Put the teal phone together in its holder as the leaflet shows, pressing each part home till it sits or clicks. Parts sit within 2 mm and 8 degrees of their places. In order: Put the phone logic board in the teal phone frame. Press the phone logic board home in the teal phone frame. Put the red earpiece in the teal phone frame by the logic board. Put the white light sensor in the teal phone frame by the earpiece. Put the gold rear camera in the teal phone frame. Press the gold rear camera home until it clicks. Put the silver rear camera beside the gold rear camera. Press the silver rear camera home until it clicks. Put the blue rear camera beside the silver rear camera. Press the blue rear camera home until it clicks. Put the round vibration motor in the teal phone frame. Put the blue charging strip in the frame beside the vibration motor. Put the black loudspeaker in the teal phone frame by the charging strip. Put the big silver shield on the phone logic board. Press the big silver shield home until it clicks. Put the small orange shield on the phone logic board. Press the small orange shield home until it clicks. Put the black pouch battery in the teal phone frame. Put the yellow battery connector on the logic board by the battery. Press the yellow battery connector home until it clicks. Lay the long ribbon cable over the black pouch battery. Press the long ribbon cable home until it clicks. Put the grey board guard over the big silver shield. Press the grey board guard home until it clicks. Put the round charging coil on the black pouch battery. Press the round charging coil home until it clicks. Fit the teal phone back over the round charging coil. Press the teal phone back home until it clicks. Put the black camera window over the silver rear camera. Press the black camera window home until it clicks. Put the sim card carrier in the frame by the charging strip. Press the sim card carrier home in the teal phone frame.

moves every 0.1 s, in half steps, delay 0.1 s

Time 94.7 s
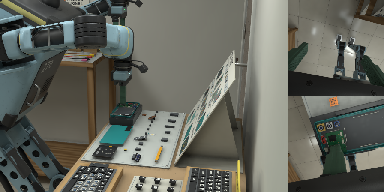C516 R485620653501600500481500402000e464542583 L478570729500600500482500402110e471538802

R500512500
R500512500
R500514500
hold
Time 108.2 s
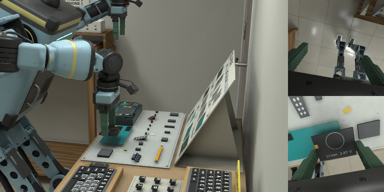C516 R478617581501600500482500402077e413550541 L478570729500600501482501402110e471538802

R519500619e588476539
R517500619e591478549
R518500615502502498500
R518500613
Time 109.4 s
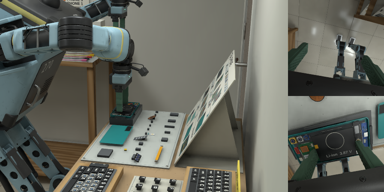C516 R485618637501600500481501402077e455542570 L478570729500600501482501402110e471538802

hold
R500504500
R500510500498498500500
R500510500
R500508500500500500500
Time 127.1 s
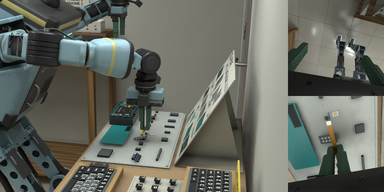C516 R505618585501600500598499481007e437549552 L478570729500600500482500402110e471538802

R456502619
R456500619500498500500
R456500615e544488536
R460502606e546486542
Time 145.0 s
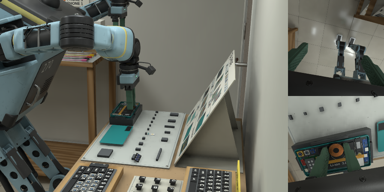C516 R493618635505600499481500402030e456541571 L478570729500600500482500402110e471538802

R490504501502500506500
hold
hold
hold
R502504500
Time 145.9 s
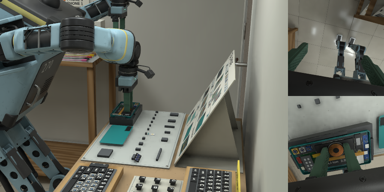C516 R491620636501600500481501402030e456543571 L478570729500600500482500402110e471538802

hold
hold
R500500500500500500510
R500500500500500500506
hold
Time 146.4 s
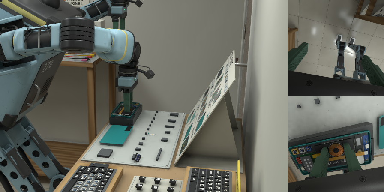C516 R491620635501600500481500402039e456543571 L478570729500600500482500402110e471538802

hold
hold
hold
hold
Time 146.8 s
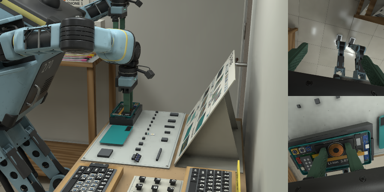C516 R491620635501600500481500402036e456543571 L478570729500600500482500402110e471538802

hold
hold
R500496500
R500492500
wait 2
R498500500500500500478
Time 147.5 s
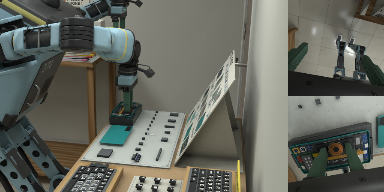C516 R491619635501600500481500402036e456543571 L478570729500600500482500402110e471538802

hold
R500500500
hold
hold
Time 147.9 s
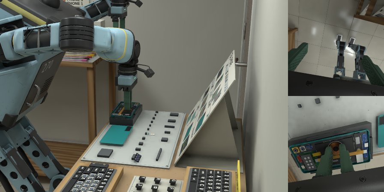C516 R491619635501600500481500402014e456543571 L478570729500600500482500402110e471538802

R500506500
R500510500
R500508500
R500506500
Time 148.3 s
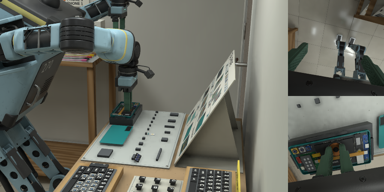C516 R491620635501600500481501402014e456543571 L478570729500600500482500402110e471538802

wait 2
R500496500
R500488494500494500500
R497486478500478500500
R492492460500460500540
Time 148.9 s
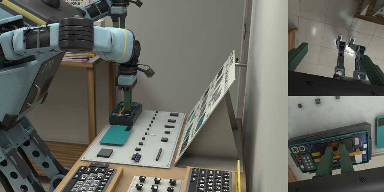C516 R491619635501600500483500401014e455543570 L478570729500600500482500402110e471538802

R489496443500442500540
R486498431500428500540e453502454
R486500427500424502540
R486500427500422500534
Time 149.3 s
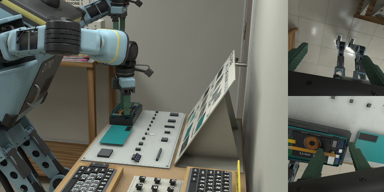C516 R488618621501600501532500405057e447543561 L478570729500600500482500402110e471538802

R486502425498422500500
R486500425498422500500
R486502429500424500500
R488504435500430500500e448510471
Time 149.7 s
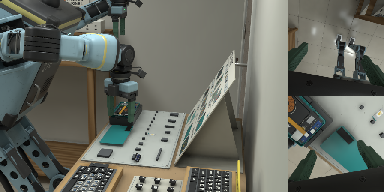C516 R485618605501600500579499439084e435547551 L478570729500600500482500402110e471538802

R491506444500442500500e461506480
R492508456500454500500e469506486
R494510472498470500500
R497510484498482500500
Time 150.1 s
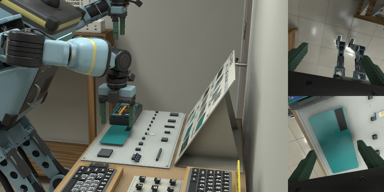C516 R483620593501600501597499476084e425549546 L478570729500600500482500402110e471538802

R500506492
hold
hold
R500510502
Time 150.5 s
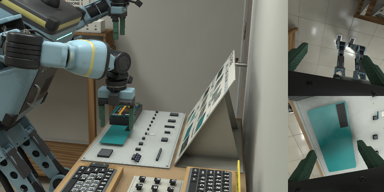C516 R483621592501600500598499481084e424549545 L478570729500600500482500402110e471538802

R500518502
R500522502
R500522500
R500518500
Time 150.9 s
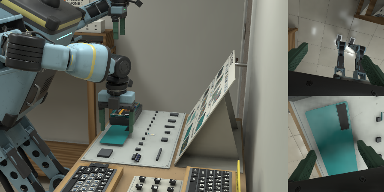C516 R483625592501600500598499481084e425551545 L478570729500600500482500402110e471538802

R500512500
R500508500
hold
hold
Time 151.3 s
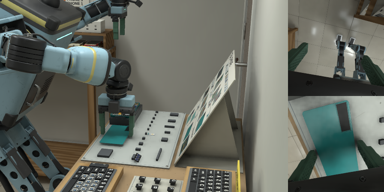C516 R483627592501600500598499481084e425552545 L478570729500600500482500402110e471538802

R500500500502498500486
hold
R500500500500500500500
hold
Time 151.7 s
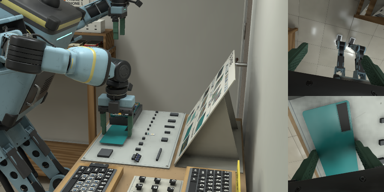C516 R483627592501600501598499481075e425552545 L478570729500600500482500402110e471538802

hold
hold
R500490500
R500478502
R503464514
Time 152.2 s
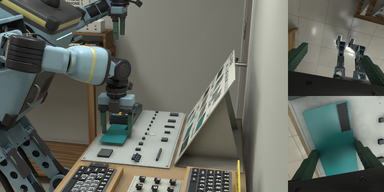C516 R483626592501600501598499481075e425552545 L478570729500600500482500402110e471538802

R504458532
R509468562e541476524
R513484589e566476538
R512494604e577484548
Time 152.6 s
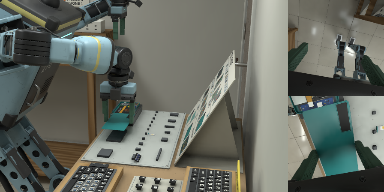C516 R484619600501600501598499481076e429548548 L478570729500600501482501402110e471538802

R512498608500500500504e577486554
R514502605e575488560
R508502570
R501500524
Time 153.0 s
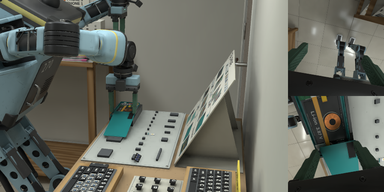C516 R487618625501600500598499482070e447544560 L478570729500600501482501402110e471538802

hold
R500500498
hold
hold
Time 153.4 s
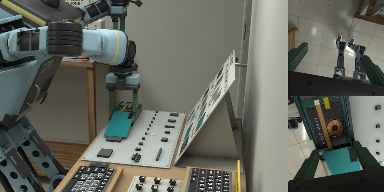C516 R487618626501600500598499481070e449544562 L478570729500600501482501402110e471538802

R500494494502500500514
R497490486
R496490472506500498500
R496494456512498497500
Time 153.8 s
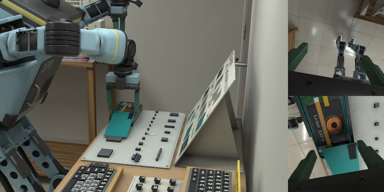C516 R487617625501600501598499481084e447544561 L478570729500600500482500402110e471538802

R493498440516498497500
R492500434518500497500
R493500440516500497500
R495500454512498497500
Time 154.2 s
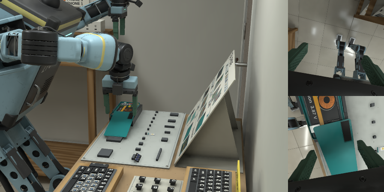C516 R485616611504599514598499482084e433548550 L478570729500600500482500402110e471538802

R496500470508498498500
R499502482504500500500
R500502492
hold
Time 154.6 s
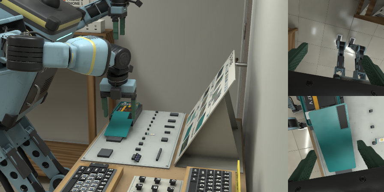C516 R485616605505598519599499483084e425551545 L478570729500600500482500402110e471538802

R500500500500500500500
hold
R500502500
R500510502
R500518504502500500500e504500502
R500522504
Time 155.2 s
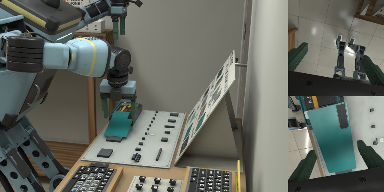C516 R485618605504598519598499483084e425552545 L478570729500600500482500402110e471538802

R500522504
R500520504
R500514504
R500508502
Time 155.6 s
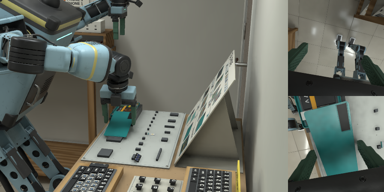C516 R485622606505598520598499483084e426552545 L478570729500600500482501402110e471538802

hold
hold
R500500500500500500486
hold
hold
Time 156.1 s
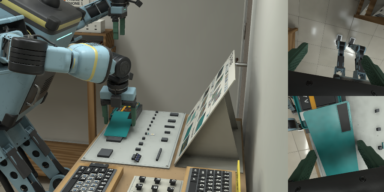C516 R485623606505598520598499483078e426553546 L478570729500600500482500402110e471538802

hold
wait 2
R502492502
R502484506498500500500
R503478524494500500500
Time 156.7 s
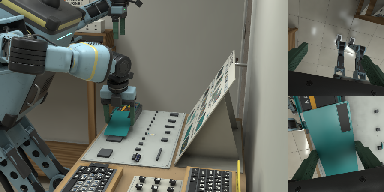C516 R485622607505598520598499483075e426553546 L478570729500600500482500402110e471538802

R504478544492500502500
R508484566490502503500e564474539
R509490582486502503500e581470556
R511496590484502503500e588476567
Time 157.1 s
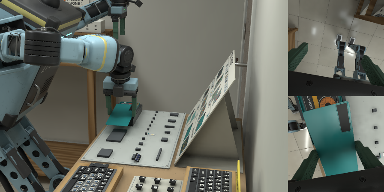C516 R486618616504599515598499482075e435549551 L478570729500600501482501402110e471538802

R511500586486502503500e582480574
R508502572490500503500
R505502554492500500500
R502504536494500500500
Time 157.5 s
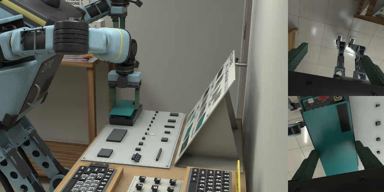C516 R488618635501600503598499481075e452544566 L478570729500600501482501402110e471538802

R503504520
R502504508
R500502502
hold
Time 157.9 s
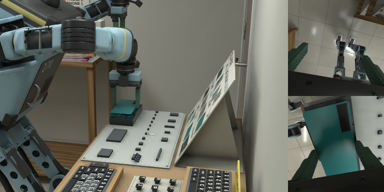C516 R488618639501600501598499481075e457544572 L478570729500600501482501402110e471538802

hold
R500502500
R500506500498500502500
R500506500
R500504500
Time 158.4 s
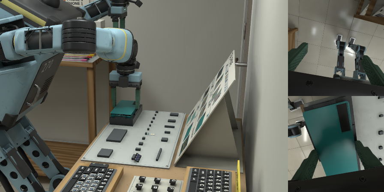C516 R488619639500600500598500481075e457544572 L478570729500600500482500402110e471538802

hold
R500502500
hold
R500500500500500500510
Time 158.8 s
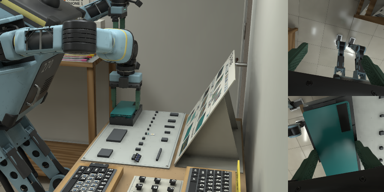C516 R488620639500600500598500481075e457545572 L478570729500600500482500402110e471538802

R500500500500500500506
hold
hold
hold
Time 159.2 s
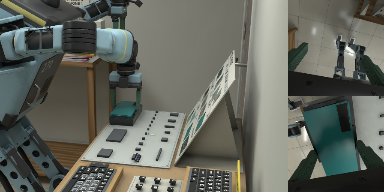C516 R488620639500600500598500481081e457545572 L478570729500600500482500402110e471538802

hold
R500494500
R500490500
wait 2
R500500498500500500474
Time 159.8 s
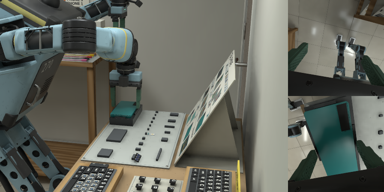C516 R488619639500600500598500481081e457544572 L478570729500600500482500402110e471538802

hold
hold
hold
R500502502
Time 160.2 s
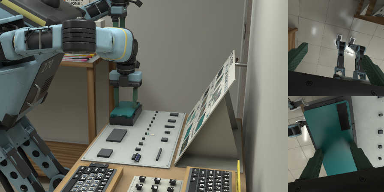C516 R488619639500600500598500481055e457544572 L478570729500600500482500402110e471538802

R500510500
R500518500
R500518500
R500522500
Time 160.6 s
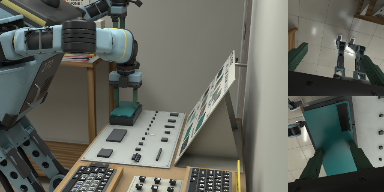C516 R488619639501600500598499481055e457545572 L478570729500600500482500402110e471538802

hold
R500522500
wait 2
R500508500
R500498496500502500500
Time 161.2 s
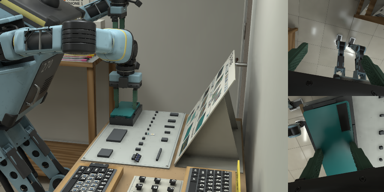C516 R488620639501600500598499481055e457545572 L477570729500600500482500402110e471538802

R503490476500512500500
R505486450502526500500e468490468
R510490419502540500500e453494451
R512496395500552500497e443500443
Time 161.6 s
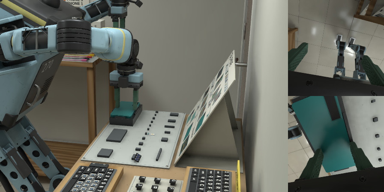C516 R489618634500600501596500472055e454544568 L478570729500600500482500402110e471538802

R514500387498556500500
R516502385498556500500
R516500385500558500500
R514500385500558500500
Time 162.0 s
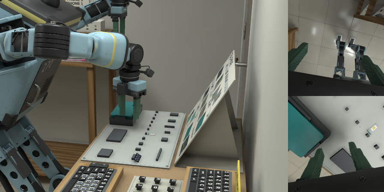C516 R492618609501600501576500435052e441545555 L478570729500600500482500402110e471538802

R514500385498556500500e450504471
R514502385498556500500e457502476
R516500385500558500500e463508480
R514500385500558500500e473510485
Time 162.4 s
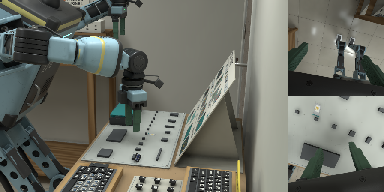C516 R496618581501600501535501406052e429547548 L478570729500600500482500402110e471538802

R512504389498554500500e479508489
R512506397498550500500
R511508415498542500500
R508512433498534498500
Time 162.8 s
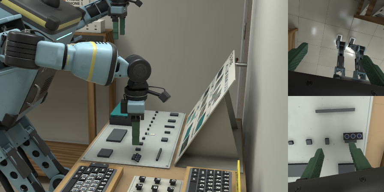C516 R499618557501600501495501400052e425549545 L478570729500600500482500402110e471538802

R506512460500520498500
R503512480500510500500
hold
R502502498
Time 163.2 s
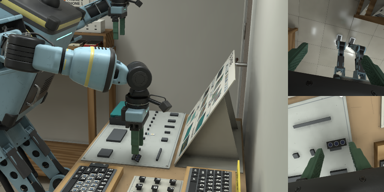C516 R500621549501600501481501402052e424551545 L478570729500600500482500402110e471538802

hold
hold
R500510500
R500520500
R500522500
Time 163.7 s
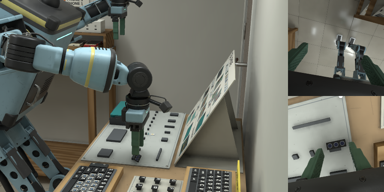C516 R500622549501600501481501402052e425551545 L478570729500600500482500402110e471538802

R500520500
R500518500
R500514502
R500508502
